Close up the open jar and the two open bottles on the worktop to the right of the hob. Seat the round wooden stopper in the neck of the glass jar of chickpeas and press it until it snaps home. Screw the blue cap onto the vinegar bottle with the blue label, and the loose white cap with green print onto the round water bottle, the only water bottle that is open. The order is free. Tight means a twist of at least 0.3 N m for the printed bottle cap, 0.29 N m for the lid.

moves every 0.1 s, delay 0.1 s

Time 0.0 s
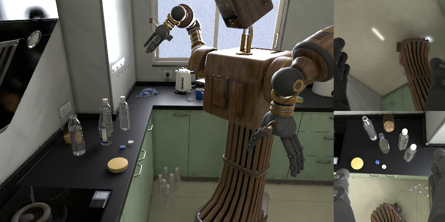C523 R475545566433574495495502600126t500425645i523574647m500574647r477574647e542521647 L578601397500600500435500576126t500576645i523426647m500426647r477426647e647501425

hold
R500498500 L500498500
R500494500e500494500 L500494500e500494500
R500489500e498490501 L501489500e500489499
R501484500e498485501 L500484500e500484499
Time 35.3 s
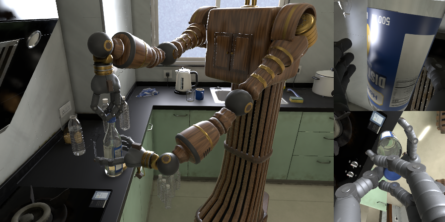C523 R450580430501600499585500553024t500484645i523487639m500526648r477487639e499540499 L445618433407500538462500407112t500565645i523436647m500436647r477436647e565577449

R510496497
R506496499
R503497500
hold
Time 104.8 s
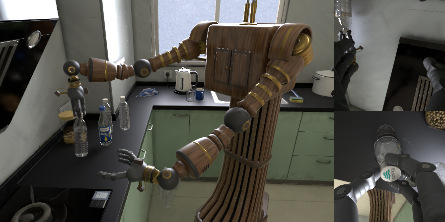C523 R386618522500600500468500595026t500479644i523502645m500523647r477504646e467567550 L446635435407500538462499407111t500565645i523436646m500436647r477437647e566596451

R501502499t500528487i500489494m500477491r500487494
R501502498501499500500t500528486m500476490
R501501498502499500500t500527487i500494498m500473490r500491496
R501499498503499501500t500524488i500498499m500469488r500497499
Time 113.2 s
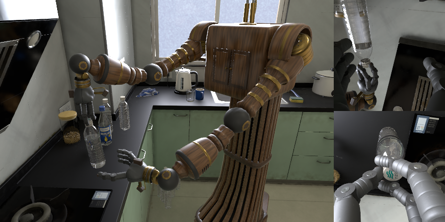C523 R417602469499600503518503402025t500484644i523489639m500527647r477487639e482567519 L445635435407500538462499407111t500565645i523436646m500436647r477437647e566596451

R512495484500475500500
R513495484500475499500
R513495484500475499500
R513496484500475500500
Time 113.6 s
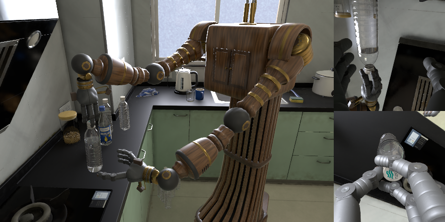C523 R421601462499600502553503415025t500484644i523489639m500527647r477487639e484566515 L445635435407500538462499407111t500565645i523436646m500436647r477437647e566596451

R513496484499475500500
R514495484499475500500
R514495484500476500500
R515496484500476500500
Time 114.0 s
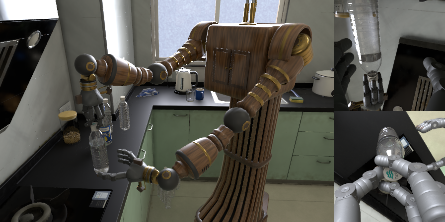C523 R427600454498600501582502442025t500484644i523489639m500527647r477487639e488565511 L445635435407500538462499407111t500565645i523436646m500436647r477437647e566596451

R515496484499475500500
R515496484499475500500
R515496485500475500500
R515496486500475499500
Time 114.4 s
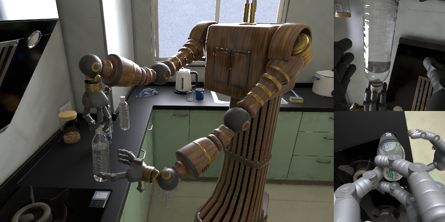C523 R433600447498600500597502477025t500484644i523489639m500527647r477487639e491564507 L445635435407500538462499407111t500565645i523436646m500436647r477437647e566596451

R515496486500475499500
R517496485500475500500
R519495484499476500500
R520496485500478500500
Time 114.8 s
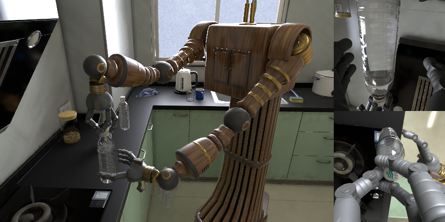C523 R440599440499600500599501516025t500484644i523489639m500527647r477487639e495562504 L445635435407500538462499407111t500565645i523436646m500436647r477437647e566596451

R521496485500480500500
R521496487500483499500
R519496489500486499500
R517497491500490500500
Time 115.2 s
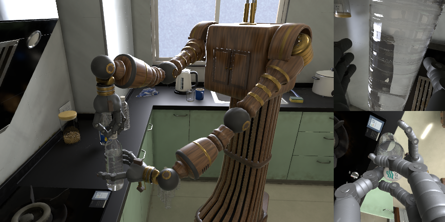C523 R449598433500600499589500546025t500484644i523489639m500527647r477487639e499561500 L445635435407500538462499407111t500565645i523436646m500436647r477437647e566596451

R515497493500493500500
R511497495500495500500
R507497497t500521491
R504498499
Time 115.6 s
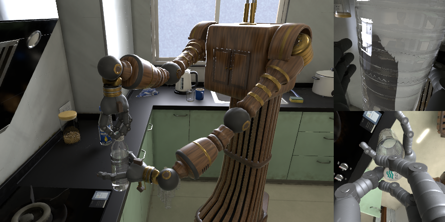C523 R455598430501600500582500557025t500484644i523489639m500527647r477487639e503561498 L445635435407500538462499407111t500565645i523436646m500436647r477437647e566596451

hold
hold
hold
hold
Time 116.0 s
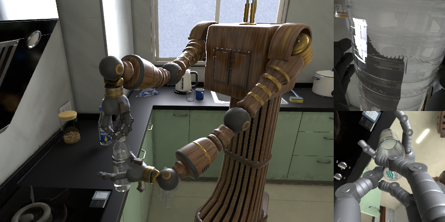C523 R456598429501600500582500557025t500484645i523489639m500526647r477487639e503562498 L445635435407500538462499407111t500565645i523436646m500436647r477437647e566596451

hold
R500498501
hold
hold
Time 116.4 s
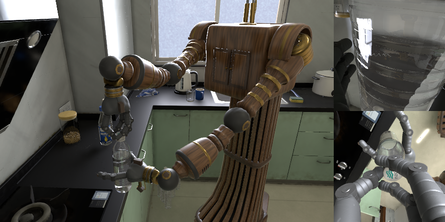C523 R456598429501600500582500557025t500484645i523489639m500526647r477487639e503562498 L445635435407500538462499407111t500565645i523436646m500436647r477437647e566596451

hold
hold
hold
hold
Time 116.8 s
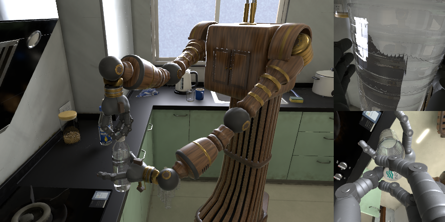C523 R456598429501600500582500557025t500484645i523489639m500526647r477487639e503562498 L445635435407500538462499407111t500565645i523436646m500436647r477437647e566596451

Lt500497499i500505500m500505500r500504499
hold
Lt500497500i500505500m500505500r500504500
Lt500497500i500506500m500505500r500506500
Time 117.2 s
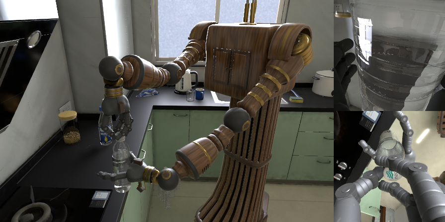C523 R456598429501600500582500557025t500484645i523489639m500526647r477487639e503562498 L445635435407500538462499407106t500563645i523440646m500439647r477440646e566596451

Lt500497500i500506500m500505500r500506500
Lt500497500i500506500m500505500r500505500
Lt500497500i500506500m500505500r500506500
Lt500496500i500506500m500505500r500506500
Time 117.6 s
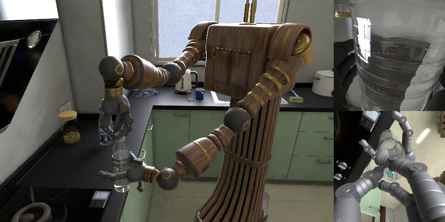C523 R456598429501600500582500557025t500484645i523489639m500526647r477487639e503562498 L445635435407500538462499407097t500560645i523446646m500445646r477446646e566596451

Lt500496500i500506500m500505500r500506500
Lt500495500i500506500m500505500r500506500
Lt500495500i500506500m500505500r500506500
Lt500495500i500506500m500505500r500506500
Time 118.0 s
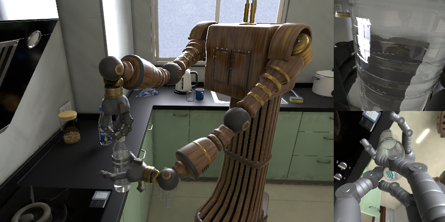C523 R456598429501600500582500557025t500484645i523489639m500526647r477487639e503562498 L445635435407500538462499407088t500556645i523453646m500451646r477452646e566596451

Lt500495500i500505500m500505500r500505500
Lt500495500i500505500m500505500r500505500
Lt500495500i500505500m500505500r500505500
Lt500494500i500505500m500505500r500505500
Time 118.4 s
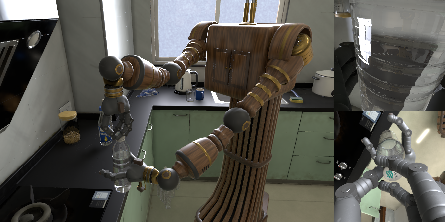C523 R456598429501600500582500557025t500484645i523489639m500526647r477487639e503562498 L445635435407500538462499407077t500551645i523459646m500456646r477458646e566596451

Lt500495500i500505500m500505500r500505500
Lt500495500i500505500m500505500r500505500
Lt500495500i500505500m500505500r500505500
Lt500495500i500505500m500505500r500505500
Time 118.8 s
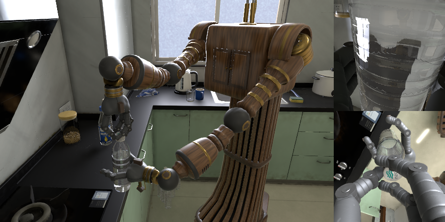C523 R456598429501600500582500557025t500484645i523489639m500526647r477487639e503562498 L445635435407500538462499407066t500546645i523465646m500462646r477464646e566596451

Lt500495500i500505500m500505500r500505500
Lt500495500i500505500m500505500r500505500
Lt500495500i500505500m500505500r500505500
Lt500495500i500505500m500505500r500505500
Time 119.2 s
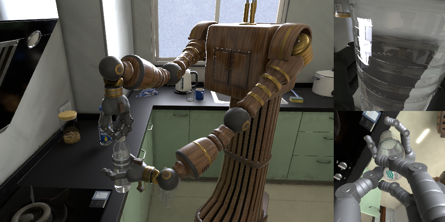C523 R456598429501600500582500557025t500484645i523489639m500526647r477487639e503562498 L445635435407500538462499407056t500541645i523470646m500467646r477470646e566596451

Lt500495500i500505500m500505500r500505500
Lt500495500i500505500m500505500r500505500
Lt500495500i500505500m500505500r500505500
Lt500495500i500505500m500505500r500505500
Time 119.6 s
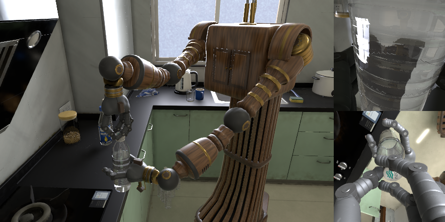C523 R456598429501600500582500557025t500484645i523489639m500526647r477487639e503562498 L445635435407500538462499407045t500536645i523476646m500473646r477475646e566596451

Lt500495500i500504500m500505500r500504500
Lt500495500i500504500m500505500r500504500
Lt500494500i500504500m500505500r500504500
Lt500494500i500504500m500505500r500504500
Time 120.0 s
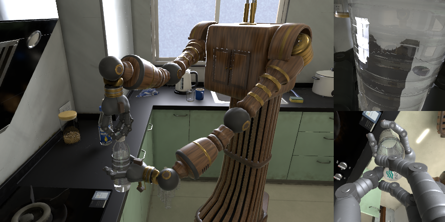C523 R456598429501600500582500557025t500484645i523489639m500526647r477487639e503562498 L445635435407500538462499407034t500531645i523481646m500478646r477480646e566596451

Lt500494500i500504500m500505500r500504500
Lt500494500i500504500m500505500r500504500
Lt500494500i500505500m500505500r500504500
Lt500501500m500505500r500499500
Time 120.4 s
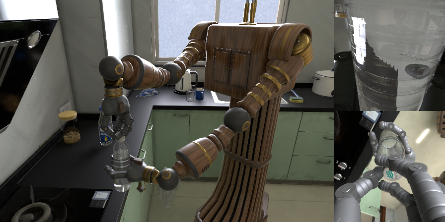C523 R456598429501600500582500557025t500484645i523489639m500526647r477487639e503562498 L445635435407500538462499407022t500524645i523485646m500484646r477485646e566596451

Lt500499500i500499500m500500499r500501500
Lt500493498i500502499m500502499r500503499
Lt500485495i500505498m500504498r500507498
Lt500481493i500509497m500507498r500509497
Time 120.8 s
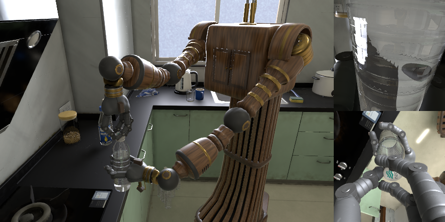C523 R456598429501600500582500557025t500484645i523489639m500526647r477487639e503562498 L445635435407500538462499407018t500522645i523487646m500487646r477486646e566596451

Lt500485494i500508497m500507497
Li500508498m500507498r500507498
Ri500499499m500463483r500499500 Lt500490497i500506498
hold
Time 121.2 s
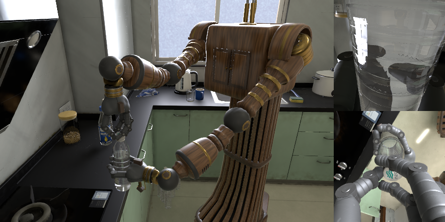C523 R456598429501600500582500557025t500484645i523489639m500526647r477487639e503562498 L445635435407500538462500407002t500513642i523493644m500493644r477492644e566596451

Lm500502500
hold
hold
L500499499
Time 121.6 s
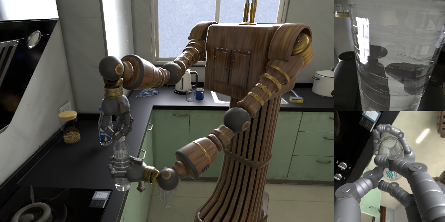C523 R456598429501600500582500557025t500484645i523488639m500526647r477486639e503562498 L445635435407500538462500407000t500511642i523494644m500494644r477494644e566596451

Lt500491497i500506499m500505499r500504499
hold
hold
R501497501 L501499500
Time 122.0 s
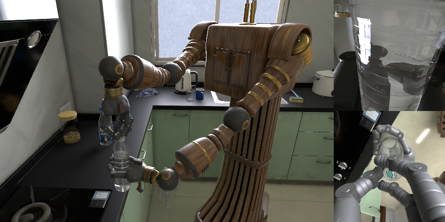C523 R456598429501600500582500557025t500483645i523488639m500526647r477486639e503562498 L445635434407500538462499407000t500511642i523495644m500495644r477495644e565595450

hold
R501497501500505500500
R500498501500515500500
R500498502500528500500
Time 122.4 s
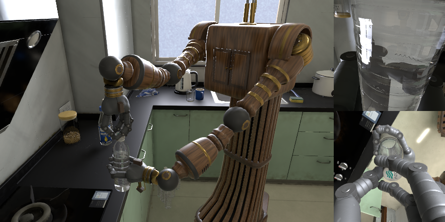C523 R456598429501600500584500554025t500483645i523488639m500526647r477486639e503562498 L445635434407500538462499407000t500511642i523495644m500495644r477495644e565595450

R500498503500538500500
R501498503501536500500
R501498502501525499500
R501498501500517500500
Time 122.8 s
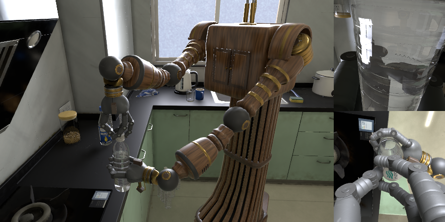C523 R455598430500600500600500508025t500483645i523488639m500526647r477486639e503563498 L445636434407500538462499407000t500511642i523495644m500495644r477495644e565595450

R501498502500515500500
R501498502500515500500
R501498501500515500500
R502498501500515500500
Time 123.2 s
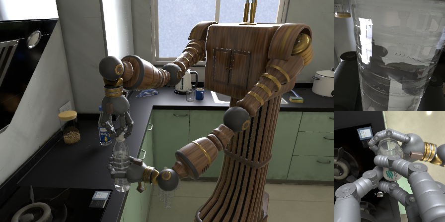C523 R455599430500600500598500483025t500483645i523488639m500526647r477486639e503563498 L445635434407500538462499407000t500511642i523495644m500495644r477495644e565595450

R500497501500496500500
hold
Li500505498r500502500
R501498501
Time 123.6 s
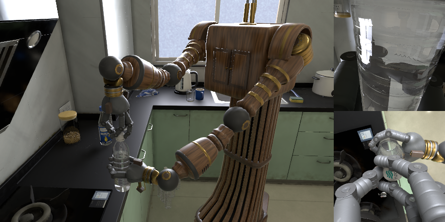C523 R455598431500600500598500480025t500483645i523488639m500526647r477486639e503563498 L445635434407500538462499407000t500511642i523496644m500495644r477495644e565595450

hold
R501498501500503500500
R501497501500515500500
R501497501500521500500
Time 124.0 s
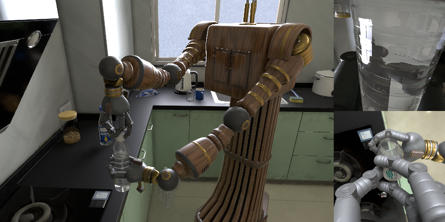C523 R455599431500600500598500478025t500483645i523488639m500526647r477486639e503563498 L445636434407500538462499407000t500511642i523496644m500495644r477495644e565595450

R501498501500513500500
R501498501500504500500
hold
hold
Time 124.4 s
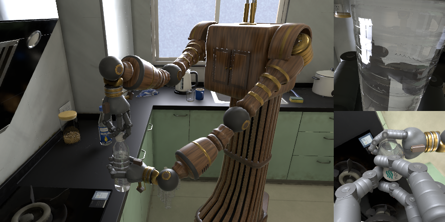C523 R455599431500600500591500459025t500483645i523488639m500526647r477486639e503563498 L445635434407500538462499407000t500512642i523496644m500495644r477495644e565595450

R501498501500509500500
R501498502500516500500
R501497502500511500500
R501497501 Lt500492497m500504498r500503499
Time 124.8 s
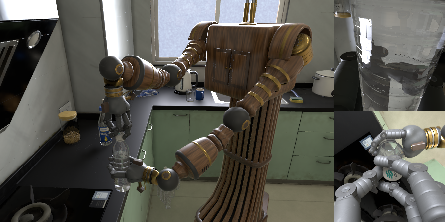C523 R455599431500600500586500448025t500483645i523488639m500526647r477486639e503564498 L445635434407500538462499407000t500511642i523496644m500495644r477495644e565595450

hold
hold
R501498501500508500500
R502498501500519500500
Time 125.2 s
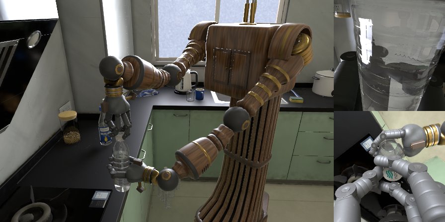C523 R455598431500600500584500446025t500483645i523488639m500526647r477486639e504564498 L445635434407500538462499407000t500512642i523496644m500496644r477495644e565595450

R502498502500529500500
R502499502500536500500
R502499502500540500500
R503499501500540500500
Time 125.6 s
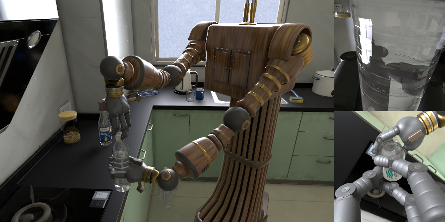C523 R456599431500600500555500417025t500483645i523488639m500526647r477486639e504565498 L445636434407500538462499407000t500512642i523496644m500496644r477495644e565595450

R503499501500536500500
R502498501501533500500
R502498501501532500500
R502498501500532500500
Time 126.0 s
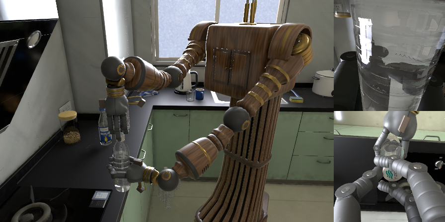C523 R457599432500600500502500400025t500483645i523488639m500526647r477486639e505566498 L445636434407500538462499407000t500512642i523496644m500496644r477495644e565595450

R502499501500531500500
R502499501500530500500
R502498500500522500500
R502498500501514500500
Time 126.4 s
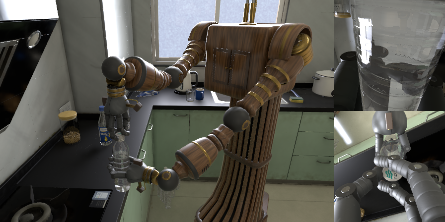C523 R457599431500600499455499411025t500483645i523488639m500526647r477486639e505566498 L445636434407500538462499407000t500512642i523496644m500496644r477495644e565595450

R502498501501511500500
R502498501500511500500
R501499501500510500500
R501499501500510500500
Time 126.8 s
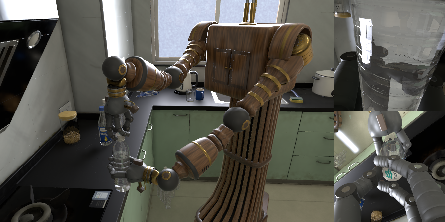C523 R457599431500600500438500421025t500483645i523488639m500526647r477486639e505566498 L445636434407500538462499407000t500512642i523496644m500496644r477495644e565595450

R501498500500510500500 Lt500492498m500503499r500504498
R502498500500510499500
R502498500501511499500
R501498501501511500500
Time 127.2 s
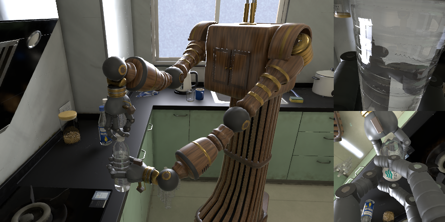C523 R458599431500600499427500432025t500483645i523488639m500526647r477486639e505566498 L445636434407500538462499407000t500512643i523496644m500496644r477496643e565595450

R501498501500510500500t500523489m500465484 Lr500502500
R502499501500512500500
R502499500500519500500
R502498499500527499500
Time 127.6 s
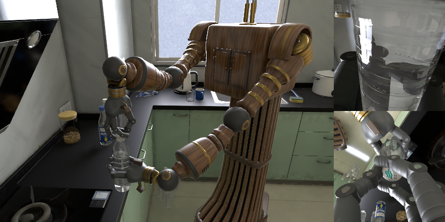C523 R458599431500600500416500446025t500483645i523488639m500526647r477486639e506566498 L445636434407500538462499407000t500512643i523496644m500496644r477495644e565595450

R501498499500531499500
R501499500500532500500
R501499500500532500500
R501499499500530500500
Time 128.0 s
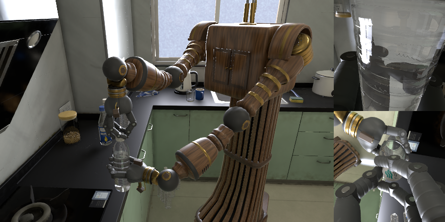C523 R458599430500600500401500487025t500483645i523488639m500526647r477486639e506566498 L445636434408500538462499408000t500512643i523496644m500496644r477495644e565595450

R501499500500523500500
R501498501500490500500 L501499501500500500500
hold
R501498501
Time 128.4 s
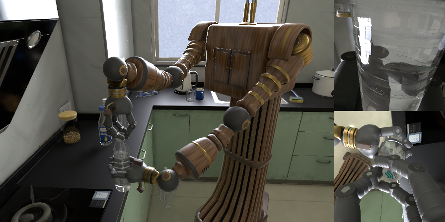C523 R458599430500600500400500505025t500483645i523488639m500526647r477486639e506566498 L446635435408500539461499408000t500512643i523496644m500496644r477495644e565594450

hold
hold
R501498500500513500500
R500498500500522500500
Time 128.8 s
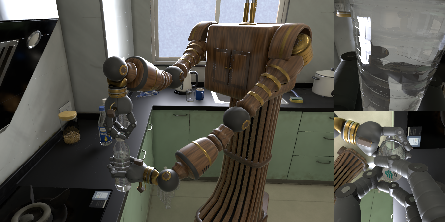C523 R458599430500600500400500500025t500483645i523488639m500526647r477486639e506566498 L446635435408500539461500408000t500512643i523497644m500496644r477495644e565594450

R500498500500516500500
hold
hold
R501498500500509500500
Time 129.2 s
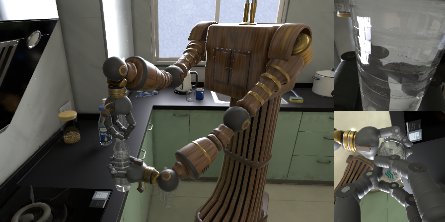C523 R458599430500600500402500521025t500483645i523488639m500526647r477486639e506565498 L446635435408500539461500408000t500512643i523497644m500496644r477496644e565594450

R501498500500516500500
R501498500500512500500
hold
hold
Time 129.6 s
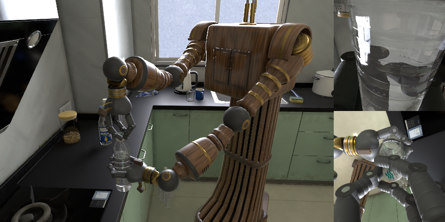C523 R458599430499600500406499534025t500483645i523488639m500526647r477486639e506565497 L446635435408500540460500408000t500511643i523497644m500496644r477496644e565594449

Lt500494497i500502499m500502499
Lt500498499i500501500m500501500r500501500
Lt500501500i500499500m500499500r500499500
Lt500502500i500497500m500498500r500497500
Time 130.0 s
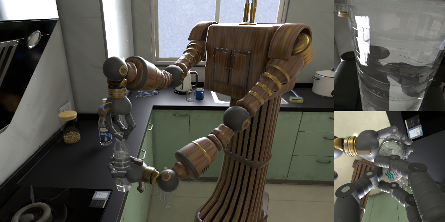C523 R458599430499600500406500535025t500483645i523488639m500526647r477486639e506565497 L446635435408500540460500408000t500512643i523497643m500496644r477496644e565594449

Lt500503500i500496500m500496500r500496500
L499500500t500504500i500496500m500495500r500496500
R501498501 Lt500514501i500483502m500483502r500483502
Lt500526501i500476502m500472502r500472502
